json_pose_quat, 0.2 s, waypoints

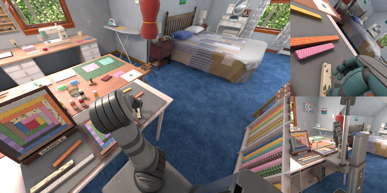R 378 -234 55, -1 0 -100, 30 -96 0, 28, tips 12 19 105, 21 60 106, 5 60 105. Base. Camera -4 99 670, 49 -52 -69, -73 -69 0
{"arm": {"position": [0.378, -0.234, 0.055], "rotation": [0.001, -0.989, -0.150, 0.004], "gripper": 0.028, "thumb": [0.012, 0.019, 0.105], "index": [0.021, 0.060, 0.106], "middle": [0.005, 0.060, 0.105]}, "base": [0.000, 0.000, 0.000]}

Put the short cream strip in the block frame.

{"arm": {"position": [0.377, -0.234, 0.055], "rotation": [-0.001, -0.958, -0.286, -0.002], "gripper": 0.029, "thumb": [0.012, 0.018, 0.105], "index": [0.021, 0.061, 0.106]}}
